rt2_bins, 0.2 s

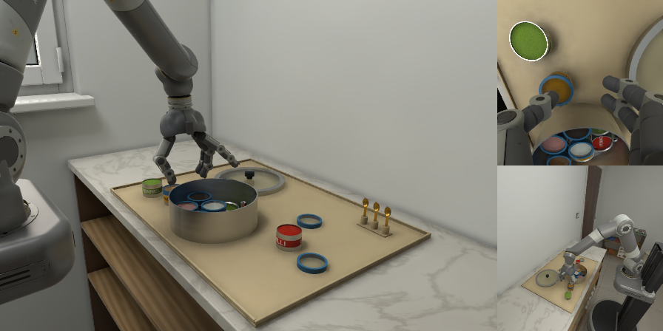R 537 234 943, 7 -1 -100, 97 -22 7, 64, tips 0 -44 176, 30 42 178, 0 43 178, -30 124 157. Base. Camera 25 -630 1300, 61 73 -32, 77 -64 1

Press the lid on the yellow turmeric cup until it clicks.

0 132 128 124 127 126 128 147 128 128 128 128 128 128 128 128 128 128 128 128 128 128 128
